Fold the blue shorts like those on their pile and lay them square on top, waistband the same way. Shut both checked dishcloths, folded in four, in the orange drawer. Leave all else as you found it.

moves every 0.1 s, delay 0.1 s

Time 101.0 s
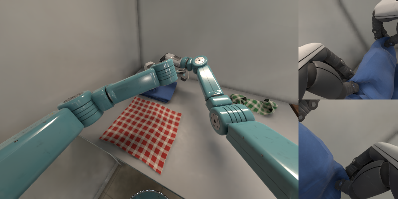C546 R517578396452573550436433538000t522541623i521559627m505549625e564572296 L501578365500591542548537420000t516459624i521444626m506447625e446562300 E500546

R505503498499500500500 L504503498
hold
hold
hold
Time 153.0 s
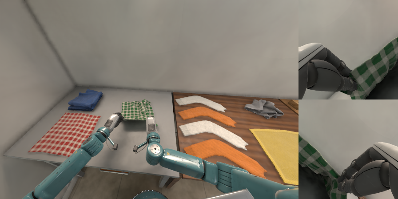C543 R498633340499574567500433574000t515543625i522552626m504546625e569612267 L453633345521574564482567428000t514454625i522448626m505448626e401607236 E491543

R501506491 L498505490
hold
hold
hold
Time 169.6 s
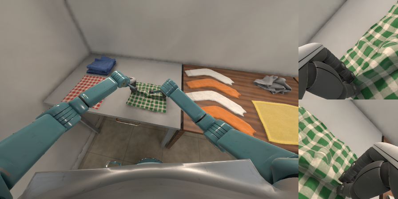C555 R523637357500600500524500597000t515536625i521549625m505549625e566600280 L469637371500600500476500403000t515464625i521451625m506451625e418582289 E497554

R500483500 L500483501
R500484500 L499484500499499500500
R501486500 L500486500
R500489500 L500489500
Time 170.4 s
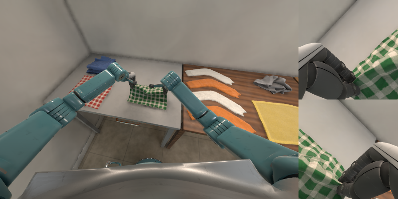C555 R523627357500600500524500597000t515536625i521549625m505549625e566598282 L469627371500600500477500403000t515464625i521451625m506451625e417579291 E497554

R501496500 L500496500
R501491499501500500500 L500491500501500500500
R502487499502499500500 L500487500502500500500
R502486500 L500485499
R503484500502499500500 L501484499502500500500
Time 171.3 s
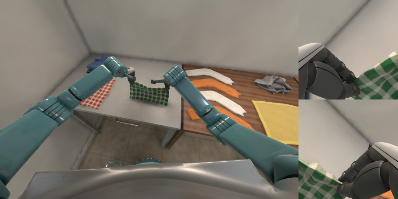C555 R526616357501600504522495597000t515536625i521549625m505549625e569596284 L470616370501600504477504403000t515464625i521451625m506451625e414577291 E497554

R511482499504499499500 L508481496504500499500
R512484498504499499500 L510483495504500499500
R512487497504499499500 L510487495504500499500
R511491495504499499500 L511491494504500499500
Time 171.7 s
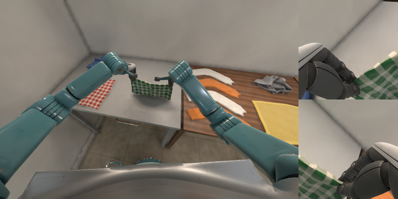C555 R530608356502599510521490597000t515536625i521549625m505549625e574595284 L473608369502599510477510403000t515464625i521451625m506451625e413576291 E497554

R511496494504499499500 L510496493504500499500
R509500493504498499500 L509500492504500499500
R508503492504498499500 L508503492504500499500
R506504492504498499500 L506504493504501499500
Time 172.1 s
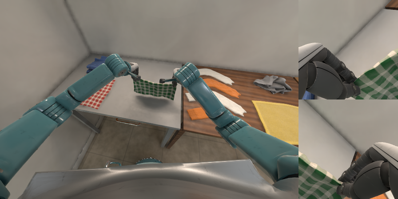C555 R534607354503599515519484597000t515536625i521549625m505549625e578596281 L477607366504599515477516404000t515464625i521451625m506451625e414578290 E497554

R504505493504498499500 L505505494504500499500
R502507495 L502507495
R501509496501499500500 L500510495501500500500
R499511496502499500500 L499511495502501500500e495504494
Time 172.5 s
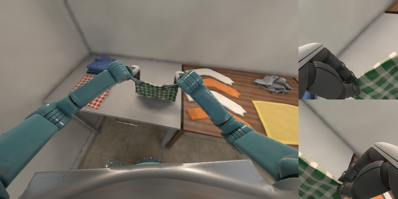C555 R536609352504598521516479596000t515536625i521549625m505549625e582598276 L479609364505598520477521405000t515464625i521451625m506451625e413581288 E497554

R499513495 L499513494502500499500e494505493
R499514493502499500500 L499514493502500499500
R498514492502499500500 L498515492502500499500
R498514490502499500500 L497515490502500500500
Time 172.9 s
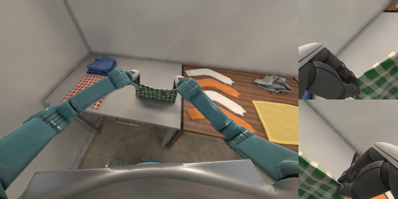C555 R536615349503597523515476596000t515536625i521549625m505549625e584601270 L479615361506597523477524406000t515464625i521451625m506452625e410585284 E497554

R497514487502499500500 L497514488502500500500
R497514485502500499500e506504486 L497513485502500499500
R497514483502500499500e506504486 L497513483
R497514482502499500500 L496513482502500500500
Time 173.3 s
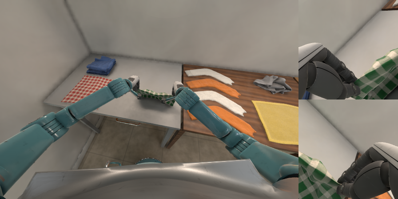C555 R534621344504596526514473595000t515536625i521549625m505549625e586603264 L477621356507596526477527406000t515464625i521451625m506452625e407589278 E497554

R496513481502499500500 L496513482502500500500
R496512481502499500500 L496513481502500500500
R496513481502499500500 L497513481502500499500
R496513481502499499500 L496513481502500499500
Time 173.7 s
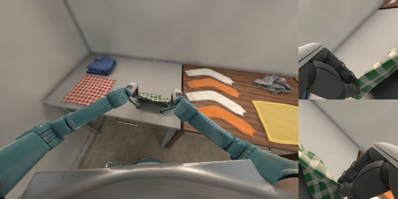C555 R533626336504596529512470595000t515536625i521549625m505549625e588605257 L476626348507596529477530407000t515464625i521451625m506452625e404593271 E497554

R496513481502500499500 L496513481502500500500
R496512482502500500500 L496512481502500500500
R496511482502499500500 L497511482502500499500
R496511483502499500500 L497511483502500499500e492504486
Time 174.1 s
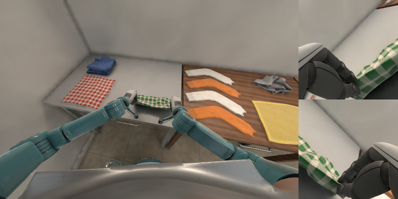C555 R531631328504594533512467594000t515536625i521549625m505549625e588606250 L474631340508595532478533408000t515464625i521451625m506452625e401596264 E497554

R497510483502499500500 L496510483502500500500
R497510484e504500489 L496509484502500500500
R497509484501499500500e503499490 L497509484
R497508486502499500500e502500490 L497508486501500500500
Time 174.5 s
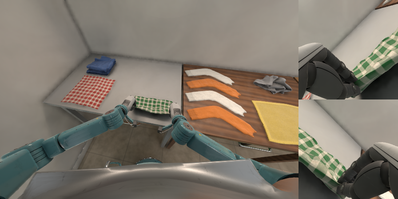C555 R530635321504594535510465593000t515536625i521549625m505549625e590607244 L473635333508593534478535409000t515464625i521451625m506452625e398597258 E497554

R498507487 L497507487501500500500
R498506488501500499500 L498506488501500499500
R498505490 L498505490
R498503494 L499503494501500500500
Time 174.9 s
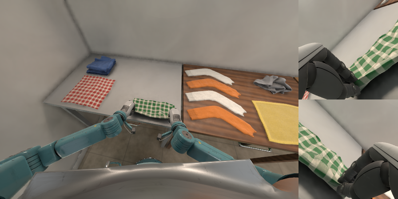C555 R529638315504593537509463592000t515536625i521549625m505549625e590607240 L472638327509593536478537410000t515464625i521451625m506452625e397598253 E497554

hold
hold
hold
Rt505540479m500488493 Lt505460479m499512493
Rt503528487i498485492m500497496 Lt503472487i498516492m499503496
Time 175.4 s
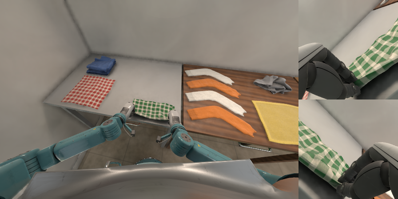C555 R528639315504593537509463592000t515536625i521549625m505549625e590607240 L472639326509593536478537410000t515464625i521451625m506452625e397598253 E497554

Rt501502497i500508500m499513500 Lt500498497i500493500m498487500
Rt500484499i500522501m498523501 Lt500516500i500478501m498478501
Rt500479501i500525500m499520501 Lt500520500i500474500m499481501
Rt500479501i500522499m500517500 Lt500520501i500478500m500482501
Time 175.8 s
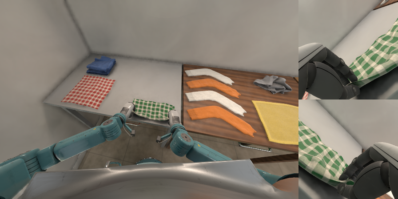C555 R528639315504593537509463592025t515527624i521566626m504568626e590607240 L472639327509593536478537410025t515474624i521434626m504433625e397598253 E497554

Rt500491500i500510499m500507499 Lt500509500i500490499m500491500
Rt500498500i500502500m500504500 Lt500502500i500498500m500495500
hold
Li500501500
hold
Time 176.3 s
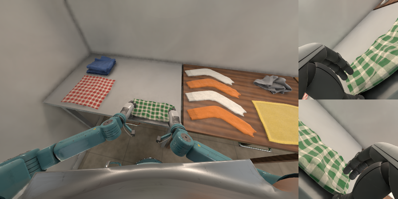C555 R528639315504593537509463592042t515518625i521575625m504576625e590607240 L472639327509593536478537410042t515482624i521425625m504425625e397598253 E497554

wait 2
R500499499 L499499499
R500498498 L499499498
R499499496 L499499497
R499499495 L499498496
R499498495 L499497494
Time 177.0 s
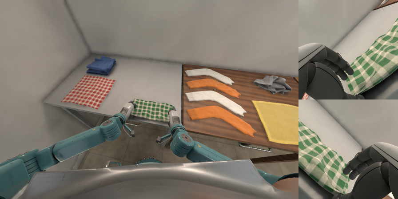C555 R528638313504593537509463592042t515518625i521575625m504576625e590607239 L471638326509593536478537410042t515482624i521425625m504425625e396598252 E497554

R499496494 L498497493
R499494493 L498495493
R498492493 L499493494
R498489494 L499489494
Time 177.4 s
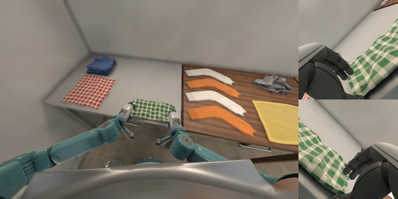C555 R528636311504593537509463592042t515518625i521575625m504576625e589607237 L471636323509593536478538410042t515482624i521425625m504425625e394598250 E497554

R499487496 L499487495
R500486498498499501500 L498486498497500501500
R501487500495499501500 L497486501494500502500
R502485501492499500500e500499513 L496485503492500502500
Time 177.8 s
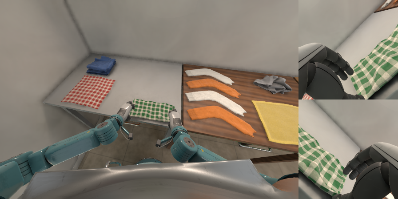C555 R527631309503594535509465593042t515518625i521575625m504576625e589607238 L470631321508594534478535409042t515482624i521425625m504425625e393596253 E497554

R503483501491499500500e498499516 L496483503491500502500
R504481503490498501500 L495481505490500502500
R505481505489498501500 L494481507490500502500e499487524
R506482507489497501500 L493482510490500503500
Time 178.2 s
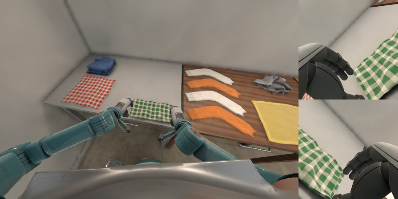C555 R529624310502598522507478597042t515518625i521575625m504576625e588607246 L468624322505598521477522405042t515482624i521425625m504425625e392592261 E497554

R507483509490497500500 L491483512490500503500
R508485511491497500500 L492485514490500502500
R509487511491496500500 L492487515491500502500
R508489510492497500500 L493489514493500502500
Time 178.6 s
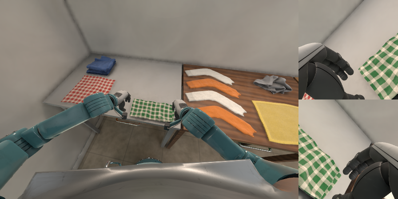C555 R532617313500600508503492600042t515518625i521575625m504576625e587606255 L464617327502600507476507403042t515482624i521425625m504425625e393586269 E497554

R507491509494498500500 L494491511494500501500
R504495505 L497495506
R502498502499499500500
R500500500 L500500500
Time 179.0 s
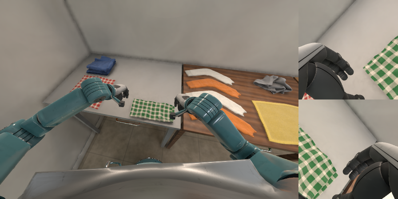C555 R534614315500600500500500600042t515518625i521575625m504576625e587604259 L462614330501600500476500403042t515482624i521425625m504425625e394584272 E497554

hold
hold
hold
R495501506500501500500 L496501506
R489502513500502500500 L492502513
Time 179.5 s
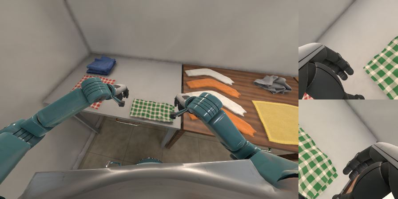C555 R534614316500600500499500600042t515518625i521575625m504576625e586605259 L462614331501600500476500403042t515482624i521425625m504425625e393584272 E497554

R485503518500502500500 L489502518
R483503521500503500500 L488503520500499500500
R481503523500503500500 L487503522
R480503525500503500500 L486504524
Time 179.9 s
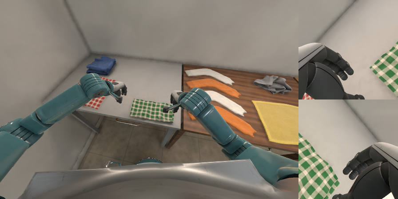C555 R527615324500600500503500600042t515518625i521575625m504576625e578605266 L458615338500600500477500403042t515482624i521425625m504425625e393582273 E497554

R479504527500503501500 L485504526
R477504528501503501500 L485504527
R476504529501503500500e480491522 L484504527
R476504529500504500500e484485527 L483504528
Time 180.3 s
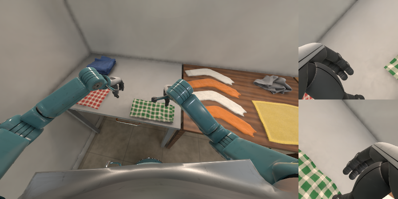C555 R518617335500600500508500600042t515518625i521575625m504576625e568603275 L451617349500600499477500403042t515482624i521425625m504425625e393580276 E497554

R476504530500504500500e482485525 L483504529500499501500
R476504530501503500500 L483504529
R476504529501503501500 L483504528501499500500
R477504528500504501500 L484504527
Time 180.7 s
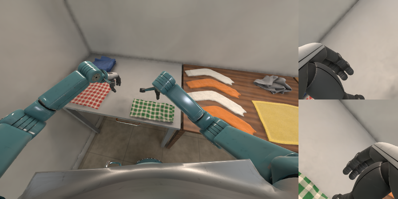C555 R508619348501600500513500599042t515518625i521575625m504576625e558597284 L444619362500600499478499403042t515482624i521425625m504425625e396578280 E497554

R478504527500504500500 L485504526
R479503526501503500500 L486503525
R480503524501502500500e482482515 L486503523500499500500
R482503522501502500500e486479517 L488503520
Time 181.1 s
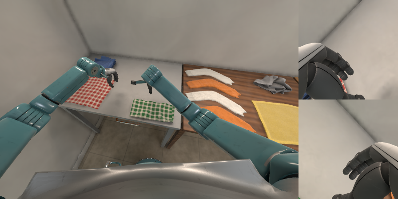C555 R499620359500600499518501598042t515518625i521575625m504576625e547590290 L438620372500600500478500402042t515482624i521425625m504425625e400576285 E497554

R485503519501502501500e489479516 L490503518
R487502515500502501500e490482512 L491502515
R493501509e494489507 L495501509
L498500503
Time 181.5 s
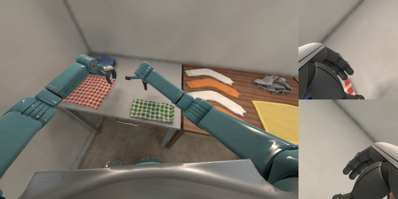C555 R492622367500600499521501598042t515518625i521575625m504576625e543583296 L434621380500600499479499402042t515482624i521425625m504425625e404574288 E497554

hold
hold
hold
B501506500
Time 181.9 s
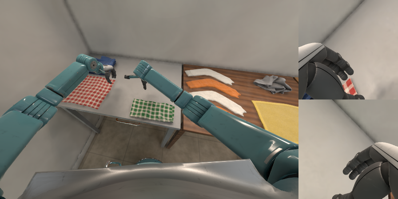C555 R492622367500600500521500598042t515518625i521575625m504576625e543583296 L433621380500600500479500402042t515482624i521425625m504425625e404574288 E497554

B502516500
B502528501
B502539501
B503549501
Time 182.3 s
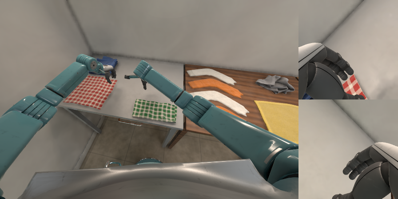C555 R492622367500600500521501598042t515518625i521575625m504576625e540583296 L433621380500600500479500402042t515482624i521425625m504425625e401574288 E497554

B504556501
B504561501
B504564501
B504565501
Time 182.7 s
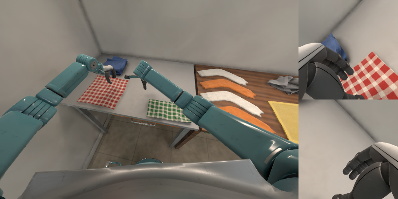C555 R492622367500600500521500598042t515518625i521575625m504576625e539583296 L433621380500600500479500402042t515482624i521425625m504425625e400574288 E497554

B504563501
B504560501
B504554501
B503547501
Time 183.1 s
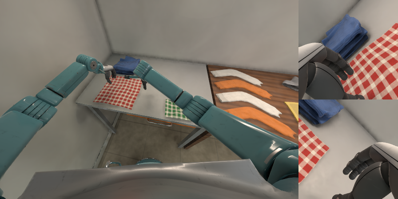C555 R492622367500600500521500598042t515518625i521575625m504576625e541583296 L433621380500600500479500402042t515482624i521425625m504425625e401574288 E497554

B502538500
B502527500
B501516500
hold
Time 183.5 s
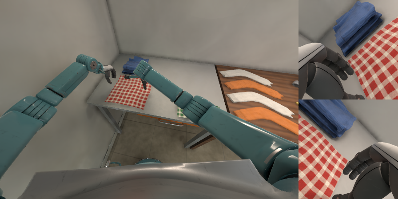C555 R493621367500600500521500598042t515518625i521575625m504576625e543583296 L434622380501600500479500402042t515482624i521425625m504425625e404574288 E497554

hold
R502504500 L502504500 B500500500
R501509500e504500501 L502509501
R501513500e506498503 L501514501
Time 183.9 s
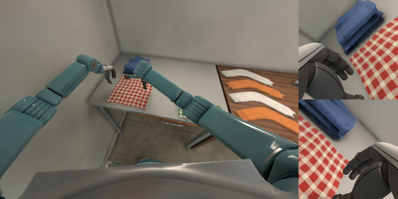C555 R492623367500600500521500598042t515518625i521575625m504576625e543583296 L433623380500600500479500402042t515482624i521425625m504425625e404574288 E497554

R502514501e507497503 L502514501
R504517501e506498503 L504516501500499500500
R503518501500499500500e504501500 L503517501
R502518501e502503498 L503518502
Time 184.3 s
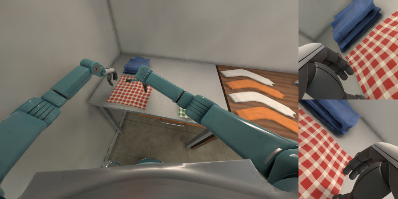C555 R493629367500600500521500598042t515518625i521575625m504576625e546582297 L435629380500600499480499402042t515482624i521425625m504425625e407576289 E497554

R502517501 L503518501
R503516501 L503517501
R502515500 L503516501
R502514500 L503513501501499501500
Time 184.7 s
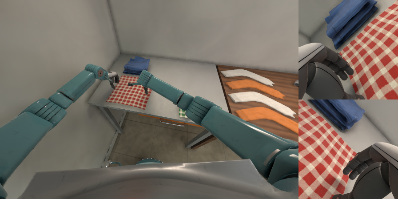C555 R495636368500600500520500598042t515518625i521575625m504576625e546584296 L436636381500600499480500402042t515482624i521425625m504425625e411578289 E497554

R501511500 L502511501
R501506500
R500502500 L500502500
hold
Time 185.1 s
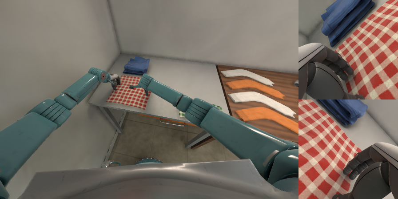C555 R495640368500600500520500598042t515518625i521575625m504576625e545585295 L437640381500600500481500402042t515482624i521425625m504425625e412579289 E497554

hold
R500502500 L500502500
R500504500e502498502 L500505500
R500505500e502497503 L500506500
R501505501e502497502 L500505500
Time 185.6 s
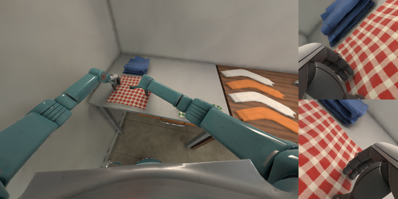C555 R495641368500600500520500598042t515518625i521575625m504576625e546584296 L437641381500600500481500402042t515482624i521425625m504425625e413579289 E497554

Re501498501 L500503500
hold
hold
Rt500504500i500497500m500497500 Lt500497500i500503500m500502500
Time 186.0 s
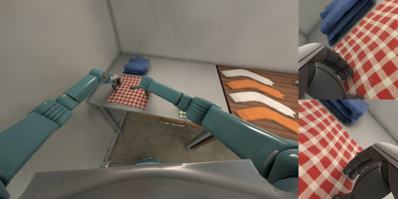C555 R495642368500600500520500598042t515518625i521575625m504576625e546583296 L437642381500600500481500402042t515482624i521425625m504425625e413579289 E497554

Rt500506500i500495500m500495500 Lt500495500i500505500m500505500
Rt500506500
Rt500505500i500495500m500495500 Lt500495500i500505500m500505500
Rt500505500i500495500m500496500 Lt500495500i500505500m500505500
Rt500505500i500495500m500496500 Li500505500m500505500
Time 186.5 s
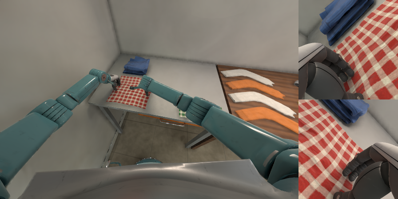C555 R495642368500600500520500598031t515524625i521569625m504570625e546584296 L437642381500600500481500402032t515478625i521430625m504430625e413579289 E497554

Rt500505500i500495500m500496500 Lt500495500i500505500m500505500
Rt500505500i500495500m500496500 Lt500495500i500505500m500505500
Rt500505500i500495500m500496500 Lt500495500i500505500m500505500
R500502500t500505500i500494500m500496500 Lt500494500i500506500m500505500
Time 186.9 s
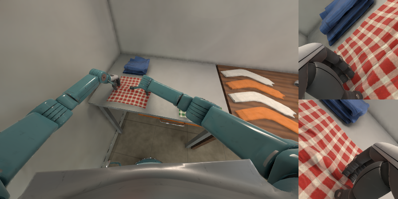C555 R495642368500600500520501598021t515529625i521563626m504565625e546584296 L437642381500600500481500402023t515474625i521436626m504436625e413579289 E497554

Rt500506500i500494500m500496501 Lt500494500i500506500m500505500
Rt500506500i500494500m500496501 Lt500494500i500506500m500505500
Rt500506500i500494500m500495500 Lt500493500i500506500m500505500
Rt500507500i500494500m500494500 Lt500493499i500506499m500505500
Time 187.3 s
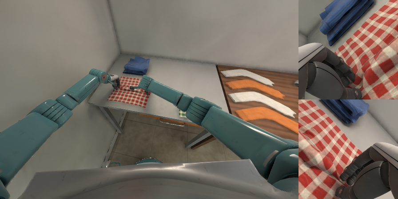C555 R495642368500600500520500598010t515534625i521557626m504560626e546584296 L437642382500600500481500402011t515469625i521442626m504442625e413579290 E497554

Rt500507499i500493499m500494499 Lt500493499i500507499m500505500
Rt500508499i500493499m500494500 Lt500493499i500506499m500505500
Ri500493498m500494499 Lm500505500
Rt500504499i500498499m500494500 Lt500495500i500504499m500505500
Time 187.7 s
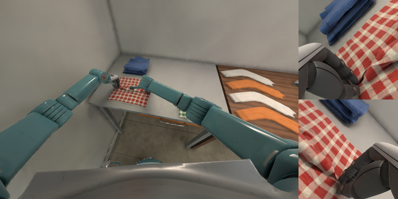C555 R495642368500600500520500598002t515537626i522552626m504555626e546583296 L437642381500600500481500402000t516462625i521449625m504448625e413579289 E497554

Rm500493499 Lt500498499i500503499m500501499
R500503500500499500500t500506498i499497499m500498499 Lt501483494i499510496m501506497
Rt501520493i498488495m501495496 Lt503469486i497519491m501510494
R501503500500500500500t503534485i497479490m501491494 Lt505460478i496525486m501514492
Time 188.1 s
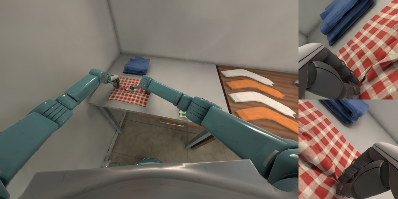C555 R495642368500600500519500598001t515536626i522553626m504551626e546583296 L437642382500600500481500402000t516462625i522450625m504449625e413579289 E497554

R501503500t505543477i497472485m501486492 Lt505464480i497522488
hold
hold
hold
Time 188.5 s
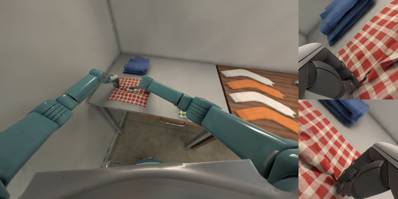C555 R495642368500600500519500598000t515538625i521552626m507553626e546584296 L437642382500600501481500402000t513454622i521454624m504452624e413579289 E497554

Lt507469482
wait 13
R501498499 L500498500
R502494499 L500493500
R502489500 L500488500
